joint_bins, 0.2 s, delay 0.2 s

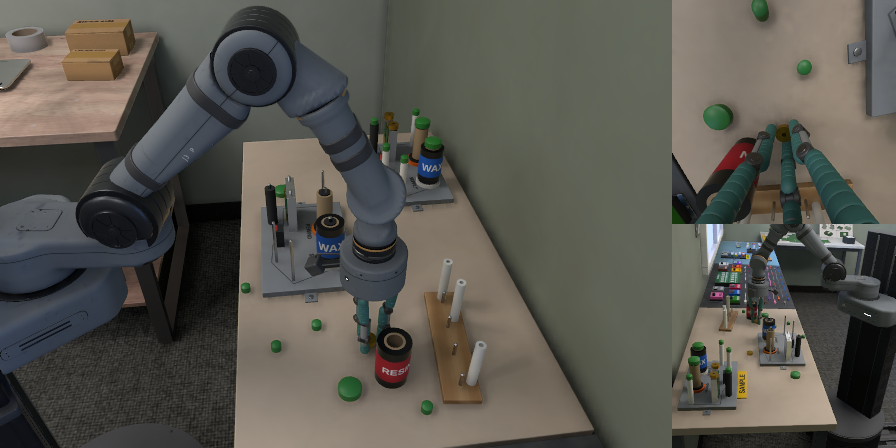R joints 39 3 36 114 -9 33 -46, 435 -332 17, 0 -1 -100, 8 100 -1, 24. Torso joints 711. Base. Camera 11 -723 718, 52 58 -62, 75 -66 0

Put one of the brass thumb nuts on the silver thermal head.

128 128 125 128 127 131 127 27 128 128 128 128
